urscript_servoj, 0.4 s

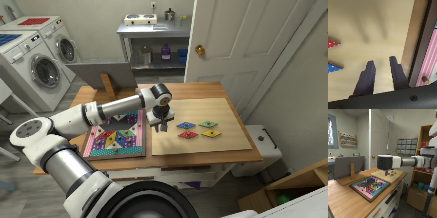R joints -46 89 92 128 94 89 92, 610 -112 884, 4 1 -100, -11 99 1, 26. Torso joints 643. Base. Camera 246 -22 1434, 65 -19 -74, -28 -96 0
servoj([-0.8084, 1.5551, 1.6101, 2.2316, 1.6476, 1.5570, 1.6102])
rq_move(194)
set_torso([0.643])
set_base([0.000, 0.000, 0.0000])

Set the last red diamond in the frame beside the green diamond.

servoj([-0.5590, 1.5329, 1.5988, 2.1826, 1.6277, 1.5770, 1.4496])
set_torso([0.644])
